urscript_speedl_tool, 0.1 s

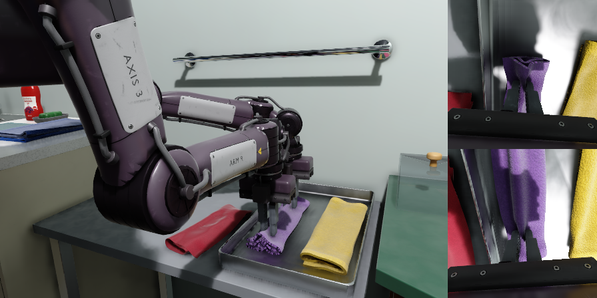R 83 350 659, 3 100 -1, 89 -3 -46, 10. L 156 351 796, 3 100 -2, 89 -4 -46, 10. Base. Camera 1104, -1 25 97, 100 4 0

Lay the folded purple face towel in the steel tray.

speedl(in_tool([-0.006, -0.003, 0.006, 0.08, -0.01, 0.03]), a=5) # right
rq_move(190) # right
speedl(in_tool([0.005, 0.000, 0.005, 0.05, 0.04, 0.00]), a=5) # left
rq_move(189) # left
set_base([0.000, 0.000, 0.00])
